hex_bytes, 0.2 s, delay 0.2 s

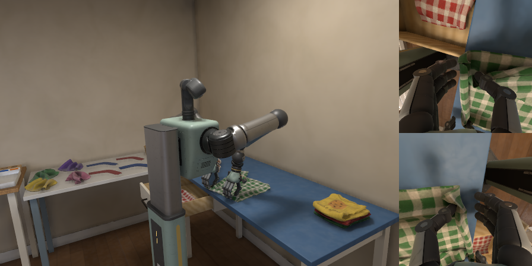R 159 687 1438, -20 97 -11, -79 -23 -57, 35, tips 0 -27 145, 23 26 147, 0 26 147, -23 26 147. L 39 685 1604, -16 97 -16, 79 23 57, 34, tips 0 27 145, 23 -25 147, 0 -25 147, -23 -25 147. Base. Camera 1559, -1 21 98, 100 5 0

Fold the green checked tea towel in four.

7F082173C800800800ADA8007DA8018008318028008338018008338017F97E174B800800800AD48008328018007CD7FF8007CD8018007CD801800800800
